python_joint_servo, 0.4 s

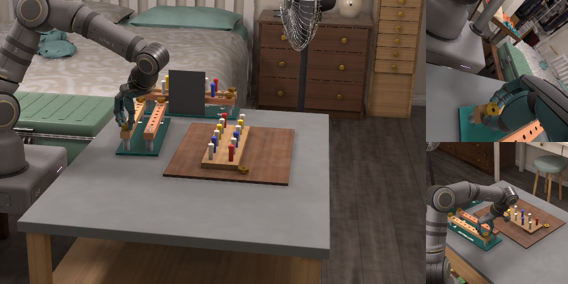R joints -47 23 -52 99 38 99 -151, 372 87 80, 0 0 -100, -74 67 0, 21, tips 12 23 105, 18 56 105, 4 56 105. Torso joints 365. Base. Camera 834 -1588 662, -13 93 -34, 99 15 2
arm.servo_j([-0.816, 0.403, -0.913, 1.733, 0.667, 1.736, -2.635])
arm.gripper.move(0.021)
arm.move_thumb(0.012, 0.023, 0.105)
arm.move_index(0.018, 0.056, 0.105)
arm.move_middle(0.004, 0.056, 0.105)
torso.move(0.365)
base.move(0.000, 0.000, 0.000)

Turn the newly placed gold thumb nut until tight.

arm.servo_j([-0.934, 0.120, -1.030, 1.998, 0.749, 1.354, -2.097])
arm.gripper.move(0.003)
arm.move_thumb(0.014, 0.038, 0.100)
arm.move_index(0.018, 0.046, 0.102)
arm.move_middle(0.004, 0.051, 0.104)
